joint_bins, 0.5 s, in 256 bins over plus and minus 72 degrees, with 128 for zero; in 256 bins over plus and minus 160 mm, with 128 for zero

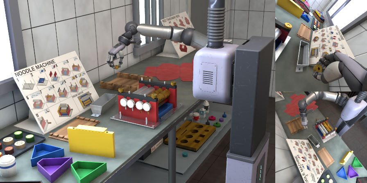R joints 96 42 95 76 -73 -65 -25, 593 -97 185, 0 0 -100, 54 84 0, 18, tips 13 25 104, 20 56 105, 5 55 105, -9 36 47. Torso joints 773. Base. Camera -436 1385 714, 49 -80 -35, -86 -51 -3

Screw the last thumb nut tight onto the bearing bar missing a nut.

125 133 134 133 143 111 94 11 127 128 128 127 127 128 128 128 128 128 128 128 127 128 128 128
